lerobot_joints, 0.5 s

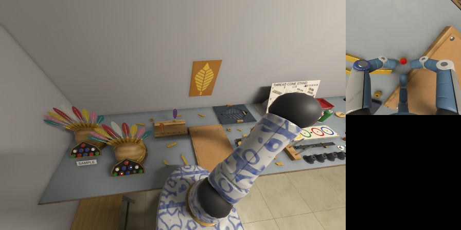R joints 55 37 0 113 0 30 -145, 306 -350 878, 0 -1 -100, 0 100 -1, 32, tips 0 -24 133, 21 12 133, -20 12 132. Torso joints 586. Base. Camera 18 142 1608, 67 -7 -74, -11 -99 0
{"j1.pos": 55.1, "j2.pos": 37.3, "j3.pos": 0.2, "j4.pos": 112.7, "j5.pos": -0.4, "j6.pos": 29.6, "j7.pos": -144.8, "grip.pos": 22, "thumb_x.pos": 0.0, "thumb_y.pos": -24.1, "thumb_z.pos": 132.5, "index_x.pos": 20.5, "index_y.pos": 12.2, "index_z.pos": 132.6, "middle_x.pos": -20.4, "middle_y.pos": 11.9, "middle_z.pos": 132.3, "t1.pos": 585.5, "forward.pos": 0.0, "left.pos": 0.0, "turn_left.pos": 0.0}

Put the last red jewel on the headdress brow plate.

{"j1.pos": 55.0, "j2.pos": 42.0, "j3.pos": 0.4, "j4.pos": 111.7, "j5.pos": -0.7, "j6.pos": 25.9, "j7.pos": -144.3, "grip.pos": 22, "thumb_x.pos": 0.0, "thumb_y.pos": -24.2, "thumb_z.pos": 132.3, "index_x.pos": 20.6, "index_y.pos": 12.2, "index_z.pos": 132.5, "middle_x.pos": -20.2, "middle_y.pos": 12.2, "middle_z.pos": 132.0, "t1.pos": 585.5, "forward.pos": 0.1, "left.pos": 0.0, "turn_left.pos": 0.0}
